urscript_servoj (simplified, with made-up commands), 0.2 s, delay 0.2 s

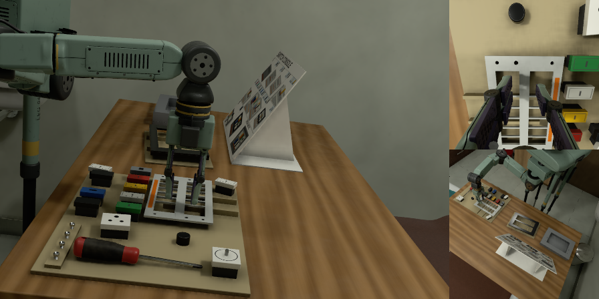R joints 80 105 -82 105 -74 93 -80, 656 -205 63, 0 0 -100, -95 -30 0, 36. Torso joints 584. Base. Camera 939 -1144 454, -21 93 -29, 95 26 14
servoj([1.3955, 1.8270, -1.4370, 1.8395, -1.2919, 1.6299, -1.4045])
rq_move(180)
set_torso([0.584])
set_base([0.000, 0.000, 0.0000])

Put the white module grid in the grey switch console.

servoj([1.3989, 1.8002, -1.4706, 1.8620, -1.3263, 1.6000, -1.3957])
set_base([0.000, 0.000, 0.0001])
